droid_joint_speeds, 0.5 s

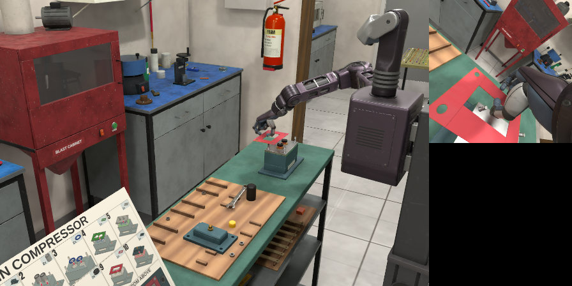R joints 98 62 -112 109 57 -49 57, 526 -235 149, -1 0 -100, 99 11 0, 12, tips 15 22 91, 14 55 92, 6 37 55, -9 36 49, -18 34 44. Torso joints 735. Base. Camera -214 1130 775, 54 -75 -39, -81 -58 0

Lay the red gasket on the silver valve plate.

[0.00, 0.28, 0.00, -0.01, 0.11, 0.10, -0.33, 1.00, 0.000, 0.000, 0.000, 0.000, 0.000, 0.000, 0.000, 0.000, 0.000, 0.000, 0.000, 0.000, 0.000, 0.000, 0.000, 0.000, 0.000, 0.000, 0.000]
